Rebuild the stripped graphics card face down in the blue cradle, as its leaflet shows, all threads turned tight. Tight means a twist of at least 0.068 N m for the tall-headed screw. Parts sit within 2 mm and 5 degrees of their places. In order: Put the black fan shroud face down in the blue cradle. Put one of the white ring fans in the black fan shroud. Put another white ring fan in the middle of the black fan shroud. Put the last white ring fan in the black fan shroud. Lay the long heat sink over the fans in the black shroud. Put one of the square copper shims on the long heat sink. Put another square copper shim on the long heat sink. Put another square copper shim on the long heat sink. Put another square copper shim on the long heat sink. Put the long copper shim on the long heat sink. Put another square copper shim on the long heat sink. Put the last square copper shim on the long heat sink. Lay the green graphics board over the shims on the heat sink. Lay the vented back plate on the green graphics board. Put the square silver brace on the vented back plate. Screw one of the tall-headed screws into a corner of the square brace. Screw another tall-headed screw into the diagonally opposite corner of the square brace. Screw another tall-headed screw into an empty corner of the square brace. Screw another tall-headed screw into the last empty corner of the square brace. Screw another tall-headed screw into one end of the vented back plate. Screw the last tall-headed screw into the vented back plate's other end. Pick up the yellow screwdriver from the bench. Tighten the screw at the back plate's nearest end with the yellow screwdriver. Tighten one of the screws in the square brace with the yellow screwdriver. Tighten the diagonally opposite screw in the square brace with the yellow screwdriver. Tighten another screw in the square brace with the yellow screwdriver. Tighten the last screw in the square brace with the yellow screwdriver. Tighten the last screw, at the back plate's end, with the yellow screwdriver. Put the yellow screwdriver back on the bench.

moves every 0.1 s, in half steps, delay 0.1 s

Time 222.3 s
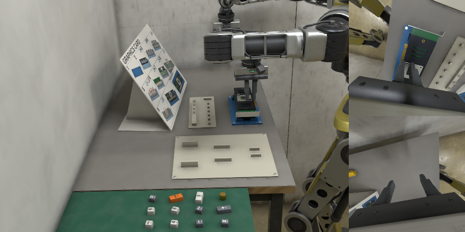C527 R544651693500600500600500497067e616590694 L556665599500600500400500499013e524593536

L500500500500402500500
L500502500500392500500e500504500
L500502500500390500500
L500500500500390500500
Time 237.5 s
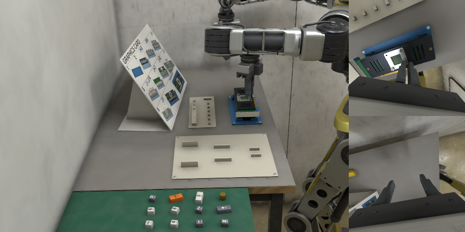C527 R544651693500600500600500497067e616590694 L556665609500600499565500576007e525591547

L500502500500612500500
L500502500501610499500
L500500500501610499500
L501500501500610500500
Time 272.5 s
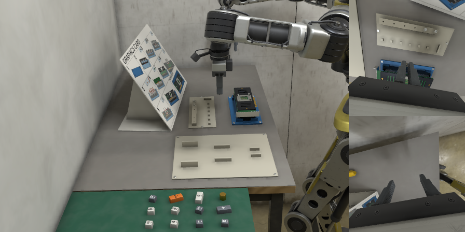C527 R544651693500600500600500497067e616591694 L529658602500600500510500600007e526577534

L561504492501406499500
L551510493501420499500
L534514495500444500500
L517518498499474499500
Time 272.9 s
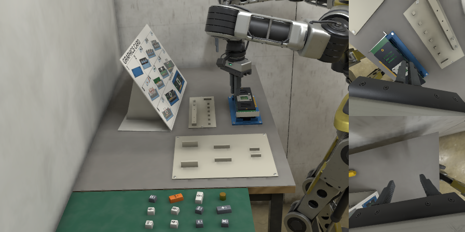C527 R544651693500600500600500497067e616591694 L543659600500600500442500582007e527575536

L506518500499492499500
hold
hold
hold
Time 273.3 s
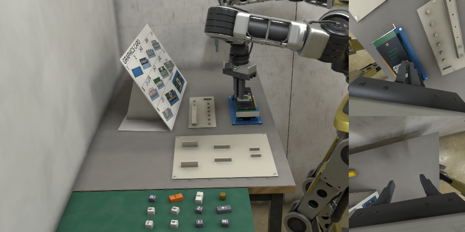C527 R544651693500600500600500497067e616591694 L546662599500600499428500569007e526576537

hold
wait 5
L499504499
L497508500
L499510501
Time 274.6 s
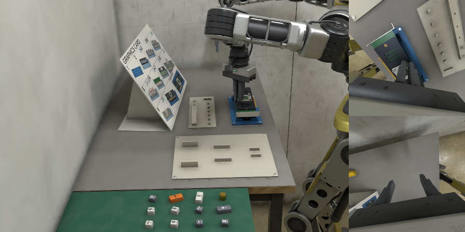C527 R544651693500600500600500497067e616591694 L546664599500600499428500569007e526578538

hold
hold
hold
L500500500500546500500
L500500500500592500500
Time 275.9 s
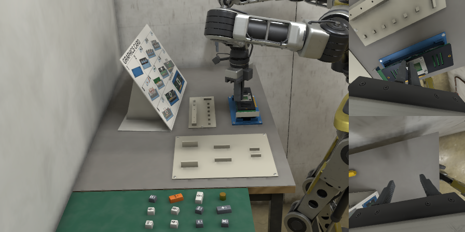C527 R544651693500600500600500497067e616590694 L546665599499600500570501572007e526578538

L499500501499610499500
L500500500500610500500e501496501
L500500500500610500500
L500500500500610500500
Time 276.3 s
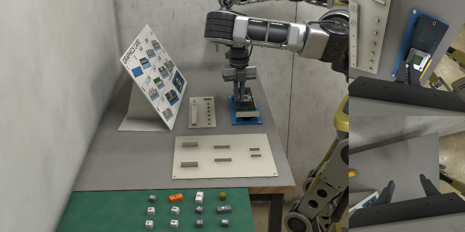C527 R544651693500600500600500497067e616591694 L546665599500600500600500498007e526579537

L500500500500610500500
L500500500500610500500
L497500500500610500500e501496501
L497500500500608500500
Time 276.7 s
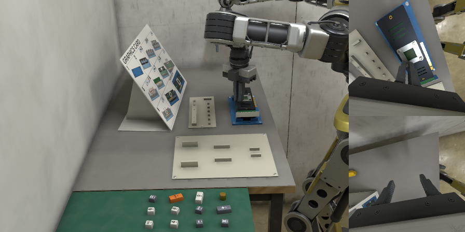C527 R544651693500600500600500497067e616591694 L546665599500600500566500425007e526580537

L499500501499608501500
L500500500499610501500
L500500500500610500500
L500500500500610500500e500498500
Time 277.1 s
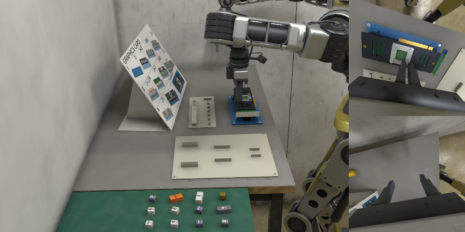C527 R544651693500600500600500497067e616591694 L546665599500600500500500400007e526580537

L500500500500610500500
L499500501499610501500
L499500501499610501500
L499500501500602500500e501498501
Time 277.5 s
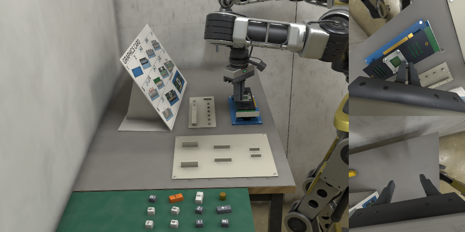C527 R544651693500600500600500497067e616590694 L546665599500600500419500441007e525580537

L500500500500564500500
hold
hold
hold
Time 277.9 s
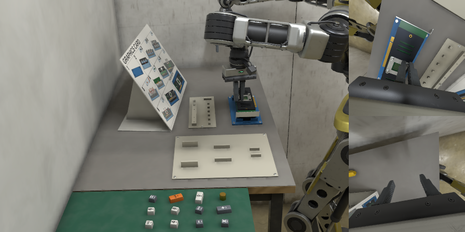C527 R544651693500600500600500497067e616591694 L546665599500600500401500486007e526580537

L499500499500500500510
L500500497500494500505
L501500499500454500500
L501500499500414500500
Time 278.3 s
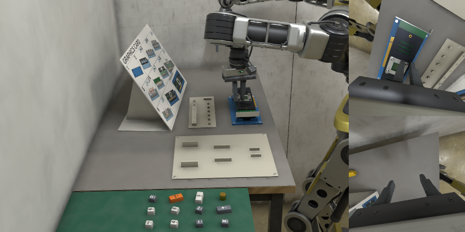C527 R544651693500600500600500497067e616591694 L546665599500600500401500484012e526580536

L500500500500394500500
L500500500500390500500e500498503
L500500500500390500500
L500500500500392500500e500496500
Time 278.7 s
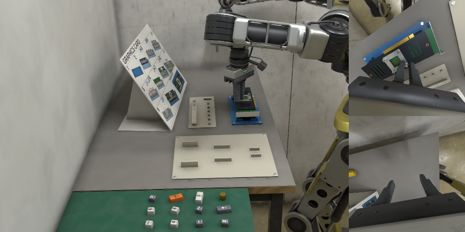C527 R544651693500600500600500497067e616590694 L546665599500600500437500422012e526580537

L500500500501392499500
L500500500503390500500e503492503
L500500500501390501500
L500500500500390500500
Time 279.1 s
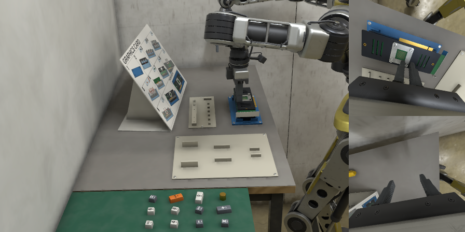C527 R544651693500600500600500497067e616591694 L546665599500600500514500401012e526579537

L500500500500390500500
L500500500500392500500
L500500500500392500500e500496500
L500500500501390499500
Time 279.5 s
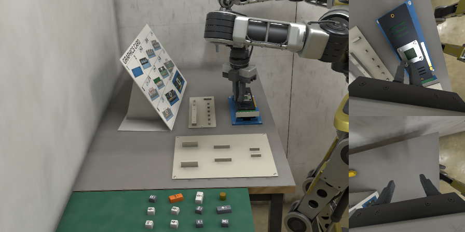C527 R544651693500600500600500497067e616591694 L546665599499600500582500443012e526579537

L500500500501390501500
L500500500500390500500e501496504
L501500501500392500500
L500500500500392500500
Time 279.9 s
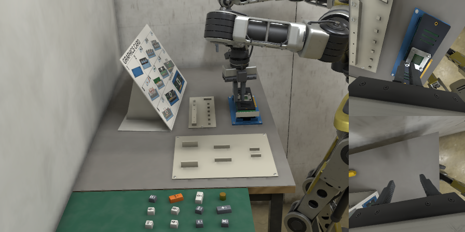C527 R544651693500600500600500497067e616590694 L546665599500600500598500522012e526579537

L501500499500390500500
L500500500501390501500e501496501
L500500500501390501500
L500500500500392500500
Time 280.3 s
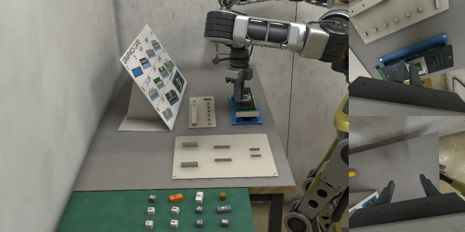C527 R544651693500600500600500497067e616591694 L546665599500600500550500587012e526579537

L500500500500392500500e500496503
L500500500500390500500
L500500500500390500500
L500500500501398499500e503494503
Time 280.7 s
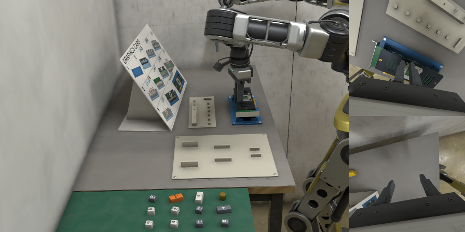C527 R544650693500600500600500497067e616590694 L546665599499600499481500598012e526578538

L500500500500436500500
L500500500500478500500
hold
hold
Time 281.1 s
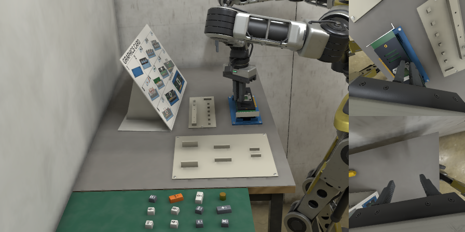C527 R544651693500600500600500497067e616591694 L546665599500600500429500570012e526577538

L500500500500546500487
L500500500500592500500
L500500500500608500500
L500500500500608500500
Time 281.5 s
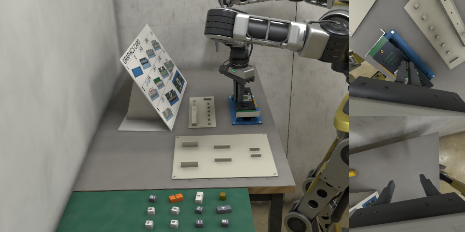C527 R544651693500600500600500497067e616591694 L546665599500600500456500590008e526578538

L500500500500608500500e500500500
L501500499500610500500
L501500499500610500500
L500500500500610500500e500498500
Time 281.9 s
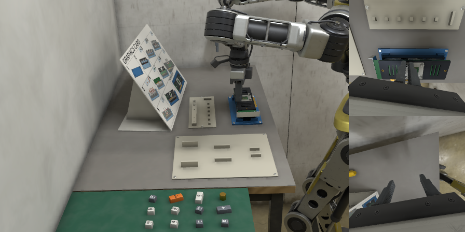C527 R544651693500600500600500497067e616590694 L546665599500600500526500597008e526579537

L500500500500608500500
L500500500499608501500
L500500500500610500500
L499500499500610500500e501500501
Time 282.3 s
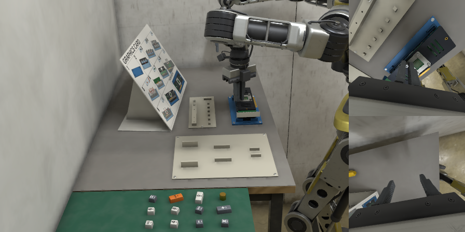C527 R544651693500600500600500497067e616590694 L546665599500600500593501538008e526579537

L499500499500608500500
L500500500500608500500
L499500499500610500500
L499500499500610500500e501496501
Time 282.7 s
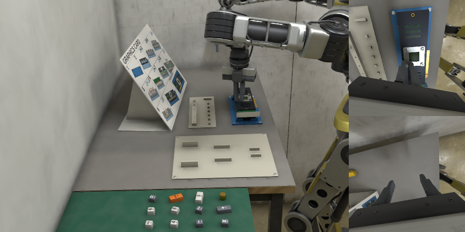C527 R544651693500600500600500497067e616591694 L546665599500600500591500458008e526579537

L497500500499610501500
L497500500499608501500
L500500500500608500500
L500500500500610500500
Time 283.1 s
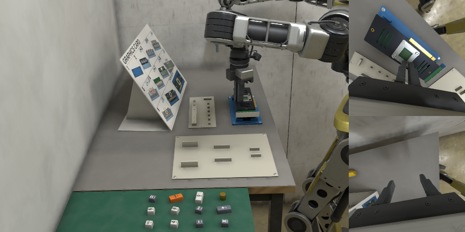C527 R544651693500600500600500497067e616591694 L546665599500600500530500405008e526579537

L499500501500610500500e500498500
L499500501500608500500
L499498501500608500500
L499498501500610500500
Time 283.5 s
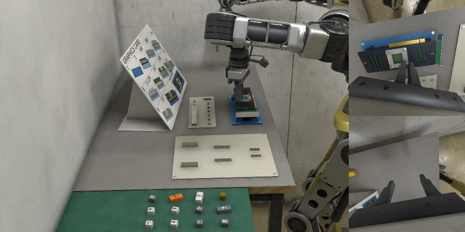C527 R544650693500600500600500497067e616590694 L546665599500600500451500413008e526580536

L500500500500610500500e501498504
L500500500499602501500
L500498500500564500500
L500500500500522500500
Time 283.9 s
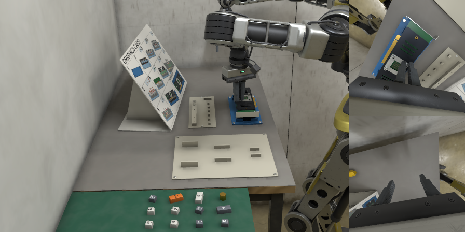C527 R544651693500600500600500497067e616590694 L546665599500600500403500475008e526580537

hold
hold
L500500500500500500510
L500500500500500500505
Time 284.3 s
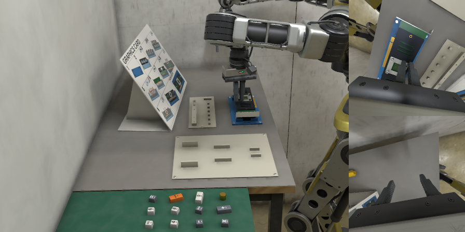C527 R544651693500600500600500497067e616590694 L546665599500600500401500485008e525580537

hold
hold
L500500500500492500500
L500500500500454500500
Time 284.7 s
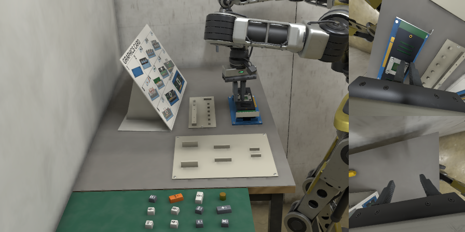C527 R544651693500600500600500497067e616591694 L546665599500600500401500485013e525580537

L500500500500414500500
L500500500500394500500e500496500
L500500500501392501500
L500500500501392501500
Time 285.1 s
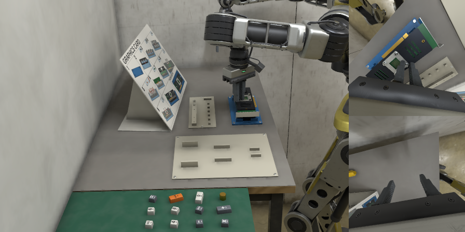C527 R544651693500600500600500497067e616590694 L546665599500600499423500436013e525580537

L500500500501390499500e501498501
L500500500501390499500
L501500501500392500500
L500500500500392500500e500498500
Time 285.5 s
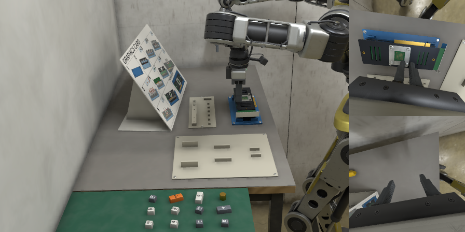C527 R544651693500600500600500497067e616591694 L546665599500600500484500401013e526580537

L500500500501390501500
L500498500501390501500
L500500500500392500500e500496500
L500500500501392499500
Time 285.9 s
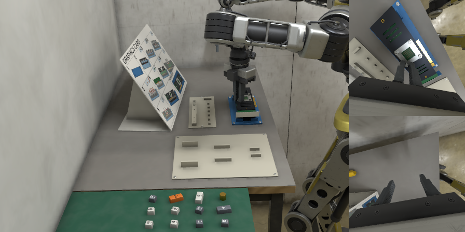C527 R544651693500600500600500497067e616590694 L546665599499600500569500428013e526580537

L500500500500390500500
L500500500500390500500e501496504
L500500500500392500500
L500500500501392501500
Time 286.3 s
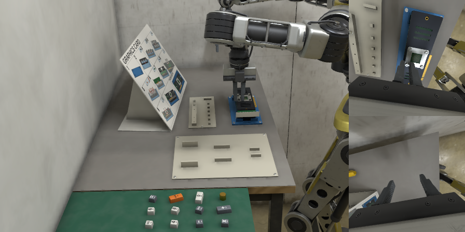C527 R544651693500600500600500497067e616591694 L546665599500600500600500502013e526579537

L500500500501390501500
L500500500500390500500e500496500
L500500500500390500500
L500500500500392500500
